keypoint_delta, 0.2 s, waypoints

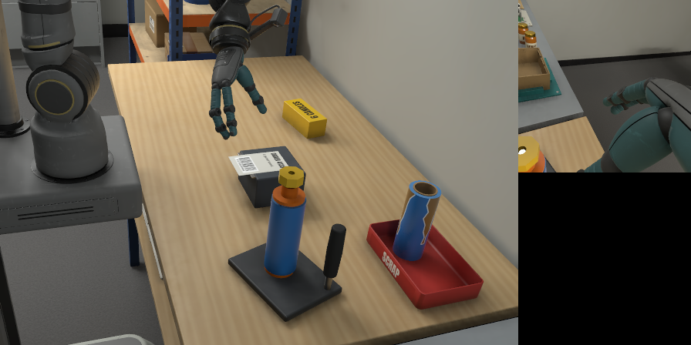R 13 412 800, 44 86 -26, -52 0 -86, 81, tips 13 -11 103, 20 89 104, 6 90 105. Base. Camera 707, 4 54 84, 100 -8 0

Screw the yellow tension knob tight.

R497500501503499499502498500t500499500i500499500m500500500 B500500500
